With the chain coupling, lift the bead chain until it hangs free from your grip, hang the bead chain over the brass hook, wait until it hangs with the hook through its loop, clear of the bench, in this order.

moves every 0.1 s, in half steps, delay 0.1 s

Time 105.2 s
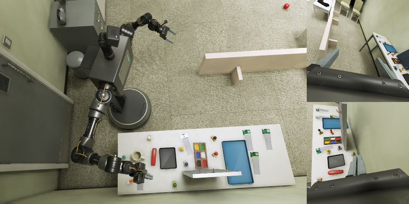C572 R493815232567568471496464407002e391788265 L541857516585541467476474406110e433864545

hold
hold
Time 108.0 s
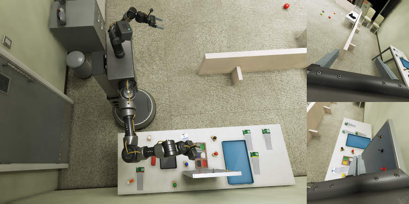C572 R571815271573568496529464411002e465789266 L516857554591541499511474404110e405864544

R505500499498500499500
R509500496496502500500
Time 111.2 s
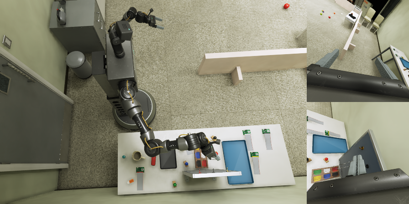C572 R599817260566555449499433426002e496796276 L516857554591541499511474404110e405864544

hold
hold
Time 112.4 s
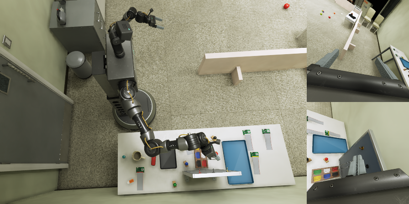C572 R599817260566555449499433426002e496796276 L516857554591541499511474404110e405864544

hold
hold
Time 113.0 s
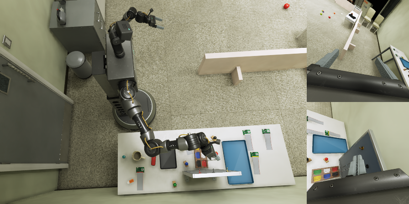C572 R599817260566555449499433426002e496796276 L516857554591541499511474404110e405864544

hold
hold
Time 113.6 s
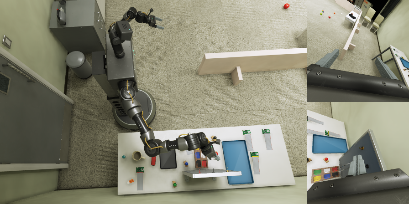C572 R599817260566555449499433426002e496796276 L516857554591541499511474404110e405864544

hold
hold
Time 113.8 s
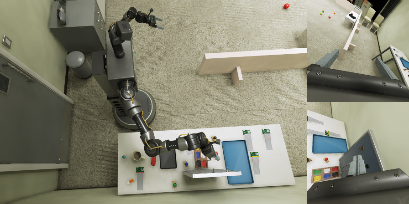C572 R599817260566555449499433426002e496796276 L516857554591541499511474404110e405864544

hold
hold
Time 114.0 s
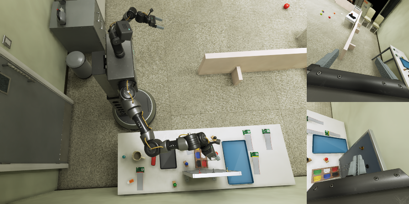C572 R599817260566555449499433426002e496796276 L516857554591541499511474404110e405864544

hold
hold
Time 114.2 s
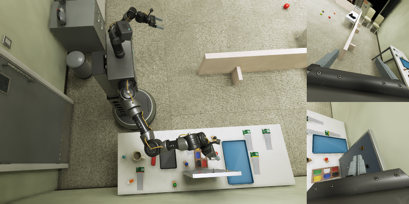C572 R599817260566555449499433426002e496796276 L516857554591541499511474404110e405864544

hold
hold
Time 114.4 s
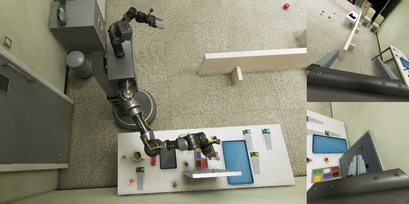C572 R599817260566555449499433426002e496796276 L516857554591541499511474404110e405864544

hold
hold
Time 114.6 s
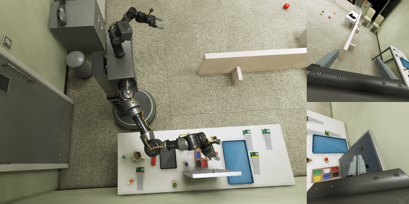C572 R599817260566555449499433426002e496796276 L516857554591541499511474404110e405864544

hold
hold
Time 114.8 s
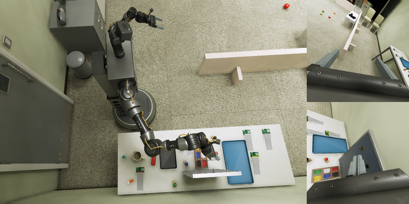C572 R599817260566555449499433426002e496796276 L516857554591541499511474404110e405864544

hold
hold
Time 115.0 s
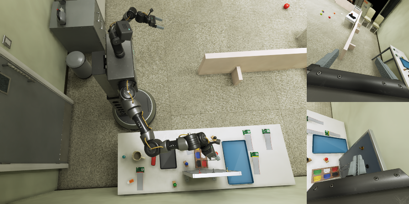C572 R599817260566555449499433426002e496796276 L516857555591541499511474404110e405864544

R501500498499500502500
R509502496497500501500
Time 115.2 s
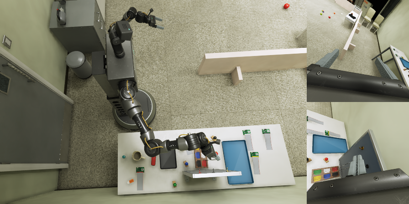C572 R599817260566555449499433426002e496796276 L516857554591541499511474404110e405864544

R519504495496502500500
R537508492493502500500
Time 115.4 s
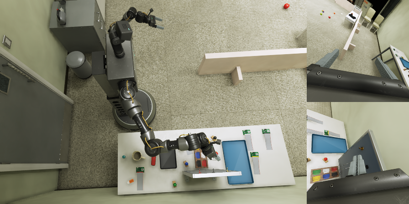C572 R601818259565555448499431427002e498796277 L516857554591541499511474404110e405864544

R551512488491502499500
R555512485491502499500
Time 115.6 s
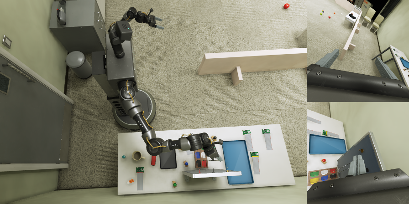C572 R604819258565554446499430429002e500797278 L516857554591541499511474404110e405864544

R553510484491502499500
R545508482488500500500
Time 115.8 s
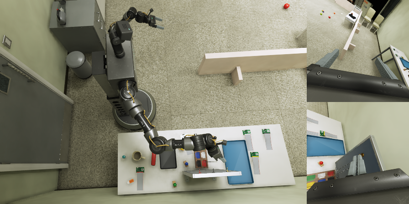C572 R610820256564552444499428431002e503798280 L516857555591541499511474404110e405864544

R536506477488500500500
R524506470491500499500
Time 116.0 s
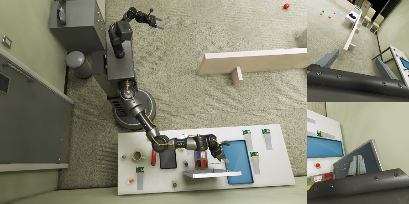C572 R615821254564551442499425434002e507798283 L516857555591541499511474404110e405864544

R514504469494500499500
R506504466494500499500
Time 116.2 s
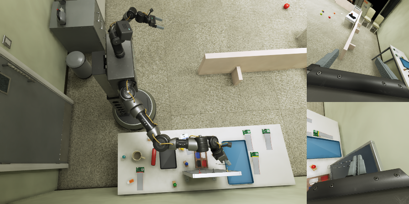C572 R617822251564549440499423436002e509798284 L516857555591541499511474404110e405864544

R500502468494500499500
R491504476
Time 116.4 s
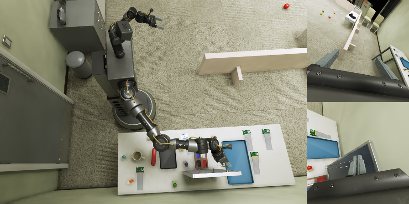C572 R617822248564548439499422438002e509798284 L516857554591541499511474404110e405864544

R481506485
R478508494
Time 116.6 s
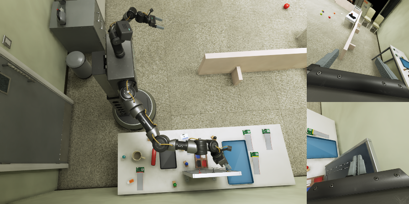C572 R616823245564547439499421439002e506799282 L516857554591541499511474404110e405864544

R477512496
R482518499
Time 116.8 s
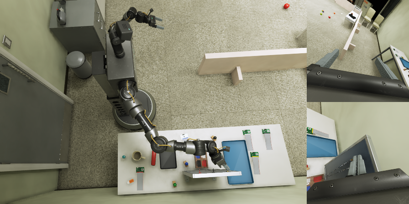C572 R614824245564546439498421438002e505799281 L516857554591541499511474404110e405864544

R489522498
R495520501
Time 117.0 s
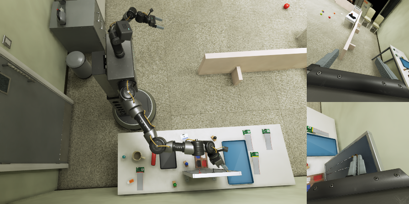C572 R612826244564546439498421439002e503800280 L516857554591541499511474404110e405864544

R497514501
R497506501
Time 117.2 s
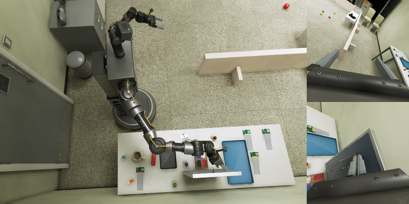C572 R612828245564547439499421438002e502800280 L516857554591541499511474404110e405864544

hold
hold
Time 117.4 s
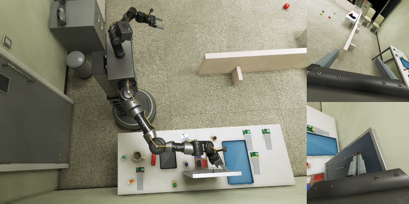C572 R611828245564547439499421438002e502801280 L516857554591541499511474404110e405864544

hold
hold
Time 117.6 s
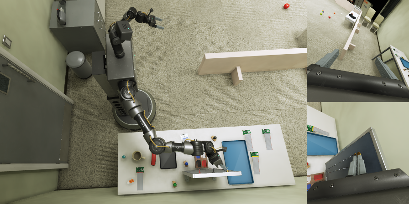C572 R611828245564547439499421438002e502801279 L516857555591541499511474404110e405864544

hold
hold
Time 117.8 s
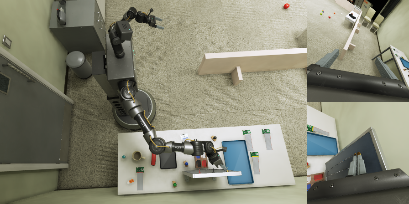C572 R611828245564547439499421438002e502801279 L516857554591541499511474404110e405864544

hold
hold
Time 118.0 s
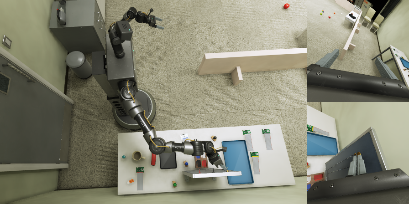C572 R611828245564547439499421438002e502801279 L516857554591541499511474404110e405864544

hold
R500500500500500500514
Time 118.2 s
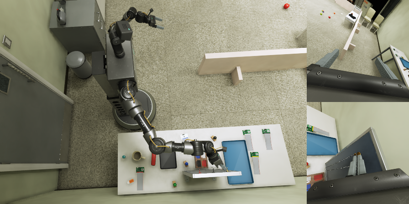C572 R611828245564547439499421438002e502801279 L516857555591541499511474404110e405864544

R500500500500500500510
hold
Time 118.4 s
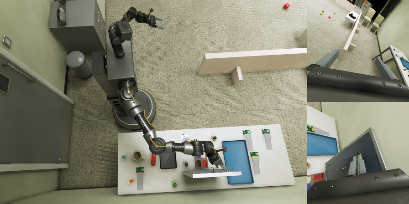C572 R611828245564547439499421438002e502801279 L516857554591541499511474404110e405864544

hold
hold
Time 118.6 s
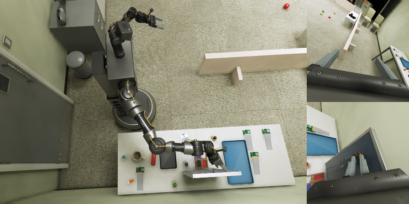C572 R611828245564547439499421438012e502801279 L516857554591541499511474404110e405864544

hold
hold
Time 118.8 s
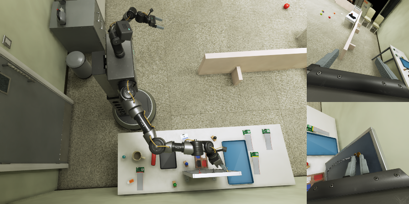C572 R611828245564547439499421438012e502801279 L516857555591541499511474404110e405864544

hold
R499500502
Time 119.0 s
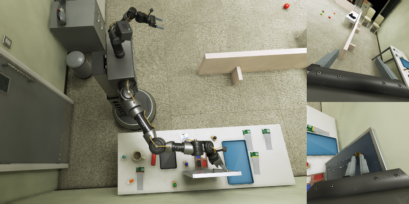C572 R611828245564547439499421438012e502801279 L516857554591541499511474404110e405864544

R496500507
R490498517
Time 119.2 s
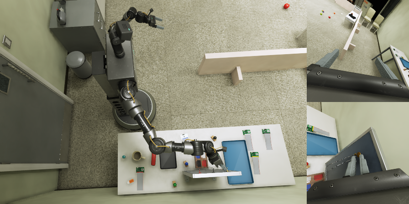C572 R611828245564547439499421438012e502801279 L516857554591541499511474404110e405864544

R481496533
R472492544
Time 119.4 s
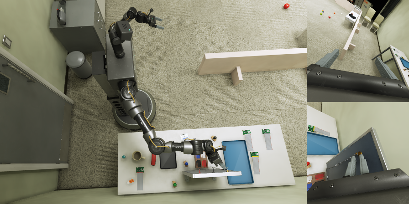C572 R610828247564547439499421438012e501801279 L516857554591541499511474404110e405864544

R470486552
R469480554
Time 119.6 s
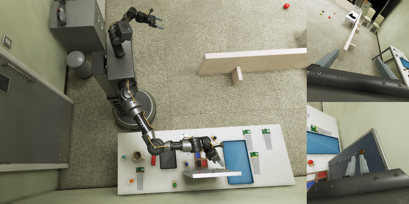C572 R607827252564546439499421439012e499800278 L516857554591541499511474404110e405864544

R467476557
R467474557
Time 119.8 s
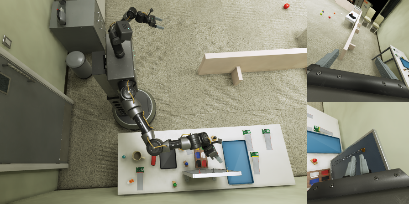C572 R604825258564546439499421439012e498800277 L516857555591541499511474404110e405864544

R468474555
R473478547
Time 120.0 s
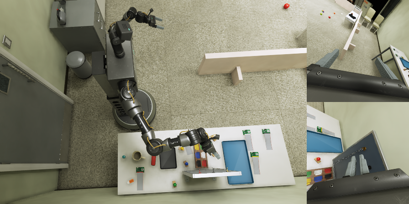C572 R600822264564546439499421439012e499800278 L516857554591541499511474404110e405864544

R481484533
R490492517
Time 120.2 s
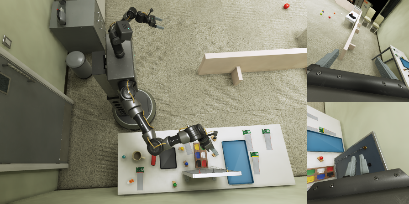C572 R597820269564546439498421439012e501799279 L516857555591541499511474404110e405864544

R496496507
hold
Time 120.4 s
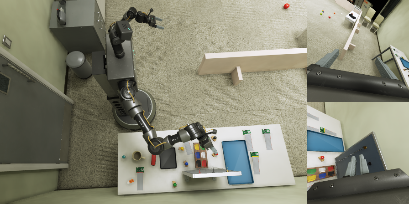C572 R596820270564546439499421439012e501799279 L516857555591541499511474404110e405864544

R500500500
hold
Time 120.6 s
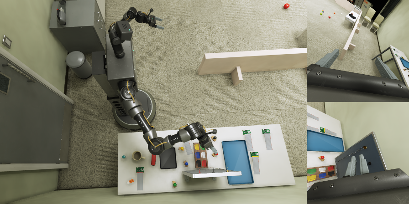C572 R596819270564547439499421438012e502799279 L516857554591541499511474404110e405864544

hold
R500500500500500500540
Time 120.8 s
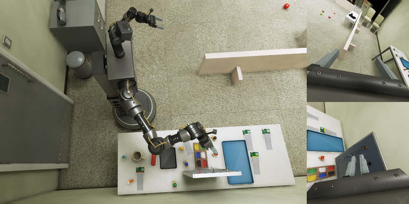C572 R596819270564547439499421438012e502799279 L516857554591541499511474404110e405864544

R500500500500500500540
R500500500500500500540
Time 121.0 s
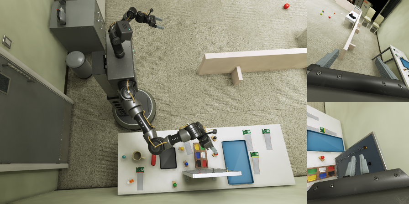C572 R597819270564547439499421438013e502799279 L516857555591541499511474404110e405864544

R500500500500500500540
R500500500500500500540
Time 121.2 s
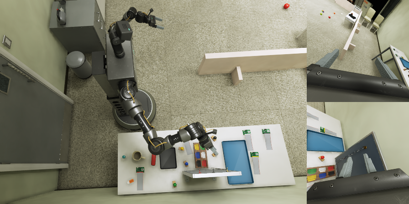C572 R597819270564547439499421438042e502799279 L516857554591541499511474404110e405864544

R500500500500500500531
hold
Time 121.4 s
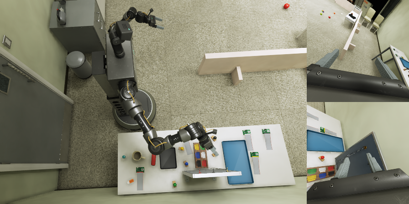C572 R597819270564547439499421438052e502799279 L516857555591541499511474404110e405864544

hold
hold
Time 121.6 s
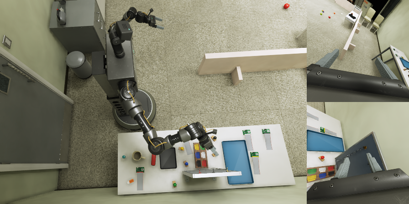C572 R597819270564547439499421438057e502799279 L516857555591541499511474404110e405864544

hold
hold
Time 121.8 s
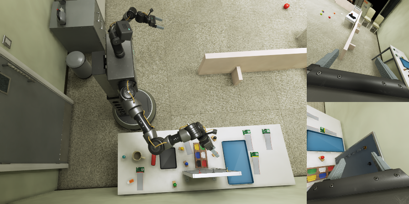C572 R597820270564547439499421438080e502799279 L516857554591541499511474404110e405864544

hold
hold
